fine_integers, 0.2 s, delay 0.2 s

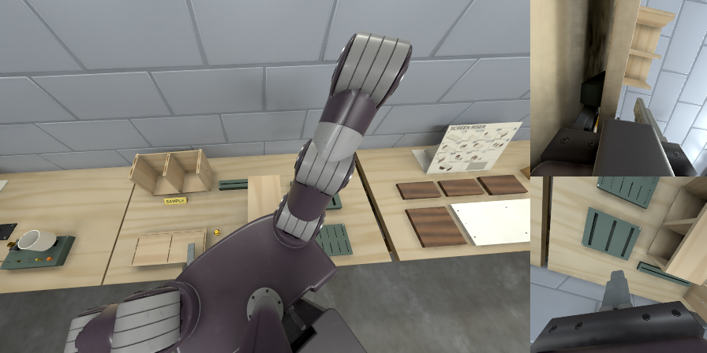R 223 -479 1156, 1 0 -100, 0 100 0, 0. L 296 174 825, 92 -39 -5, 5 -1 100, 60. Base. Head -34 60. Camera -3 -39 1739, 41 -28 -87, -57 -82 0
22288,-47934,115612,-31,31354,24,0,29559,17367,82451,14098,9432,8892,6000,0,0,0,-6009,10496

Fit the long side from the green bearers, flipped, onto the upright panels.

22168,-47908,115643,-29,31338,35,0,29508,17499,82531,14064,9499,8960,2624,3,-6,-4,-6007,10493
